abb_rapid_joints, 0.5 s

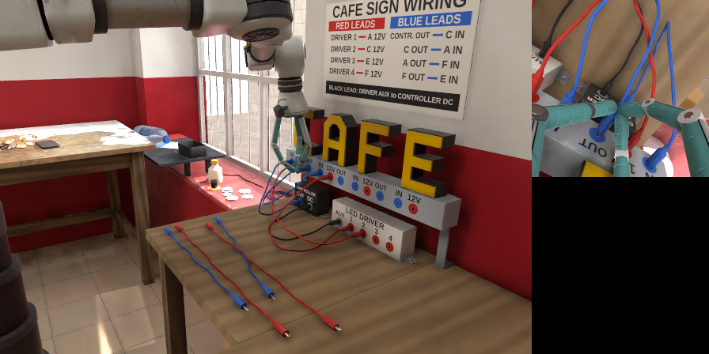R joints 96 13 -108 75 94 -73 -30, 698 -7 131, 10 0 -99, -3 100 0, 0, tips 0 -11 198, 3 2 198, -3 4 197. Torso joints 386. Base. Camera 54 -809 433, 54 78 -30, 82 -57 0
MoveAbsJ [96.5,13.0,-107.6,75.2,93.9,-72.5,-30.0], vmax, fine, tool0;
g_MoveTo 0.0;
Set_thumb [0.0,-10.9,198.0];
Set_index [2.7,1.5,198.1];
Set_middle [-3.4,3.8,196.9];
Set_torso [385.8];
Set_base [0.0,0.0,0.0];

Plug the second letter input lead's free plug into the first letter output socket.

MoveAbsJ [97.0,14.1,-110.3,78.9,88.0,-67.5,-25.5], vmax, fine, tool0;
g_MoveTo 56.3;
Set_thumb [0.0,22.6,182.2];
Set_index [-36.9,-21.3,171.7];
Set_middle [32.2,-18.5,174.3];
Set_torso [390.5];
Set_base [0.1,0.0,0.0];
